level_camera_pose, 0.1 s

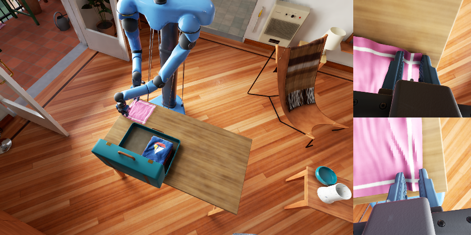R -299 1293 981, -12 95 -30, -92 1 38, 22. L -373 1296 824, 0 100 0, -92 1 39, 27. Base. Camera 1310, 4 85 53, 100 -4 0
R425823495488595470408501538022 L407824456500600500408501539027 B500500500

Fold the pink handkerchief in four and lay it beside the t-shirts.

R426824495488594469407501538018 L407824456500600500408501539017
